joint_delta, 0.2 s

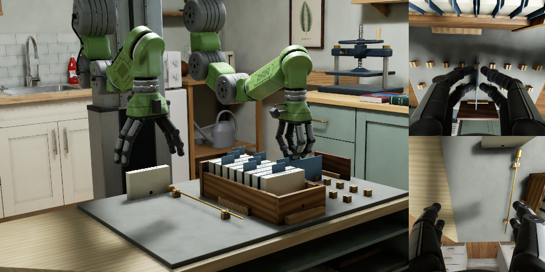R joints 10 -10 86 37 120 149 20, 514 -270 167, 0 0 -100, 0 100 0, 126, tips 18 -74 147, 18 74 146, -18 74 146, -18 -74 146. L joints -3 4 51 59 116 152 120, 543 172 109, -1 0 -100, -100 -1 1, 11, tips 18 14 146, 18 -13 147, -18 -13 147, -18 13 147. Torso joints 716. Base. Camera 1612 -866 446, -81 56 -19, 57 82 -3

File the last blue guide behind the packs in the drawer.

Rt500501500i500500500m500500500r500500500 L501498498503505493505491t500495500i500505500m500505500r500494500 B500500500
